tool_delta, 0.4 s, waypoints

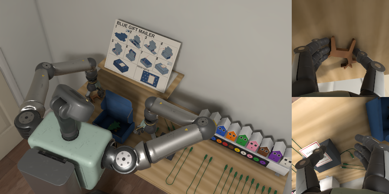R 50 1328 867, -6 100 4, -61 -7 79, 68, tips 0 -44 145, 23 42 146, 0 42 146, -23 42 147. L -300 1444 1260, 1 100 0, -76 1 -65, 57, tips 0 41 145, 23 -34 146, 0 -34 146, -23 -40 147. Base. Camera 2243, 2 75 66, 100 -3 0

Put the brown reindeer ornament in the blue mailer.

R500500500500500500501t500499500i500500500m500500500r500501500 L500500500500500500492t500499500i500508500m500508500r500499499 B500500500
